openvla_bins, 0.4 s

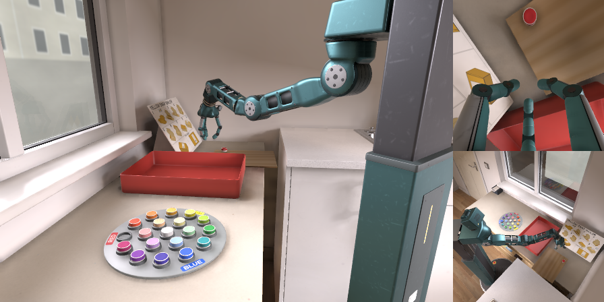R -86 -72 1353, -2 95 31, 45 28 -85, 37, tips 0 -26 152, 23 13 152, -23 13 152. Base. Camera 1239, -1 -96 -27

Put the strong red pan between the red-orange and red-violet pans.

166 112 184 152 141 141 63 128 128 128 128 128 128 128 128 128 128 128 128
